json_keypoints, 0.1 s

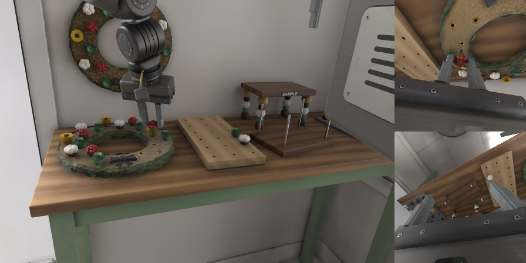R 456 -15 334, 0 0 -100, 0 100 0, 110. L 542 365 88, 33 -9 -94, 25 97 0, 27. Camera -120 323 328, 92 -10 -37, -8 -100 5
{"right": {"points": [456.0, -14.7, 454.4, 456.1, -79.7, 334.5, 456.1, 50.3, 334.4]}, "left": {"points": [502.5, 375.9, 201.1, 548.4, 388.4, 88.5, 536.3, 342.6, 88.4]}}

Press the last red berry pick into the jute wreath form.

{"right": {"points": [456.6, -14.2, 454.1, 456.7, -79.3, 334.2, 456.7, 50.7, 334.1]}, "left": {"points": [502.1, 376.2, 174.2, 547.1, 384.4, 61.6, 537.2, 347.0, 61.6]}}
